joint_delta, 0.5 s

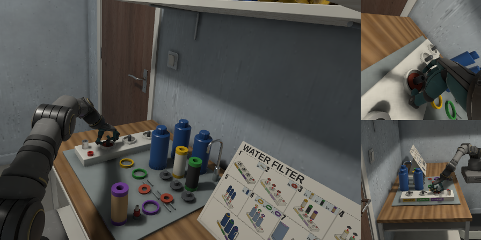R joints -57 62 4 48 -43 56 78, 451 484 61, 0 0 -100, 100 1 0, 32, tips 13 9 92, 13 70 92, 5 37 62. Torso joints 508. Base. Camera 70 -414 608, 60 69 -39, 78 -61 12

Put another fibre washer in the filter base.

R534341463732497451573501t500499501i500501501m500500500 B500500500
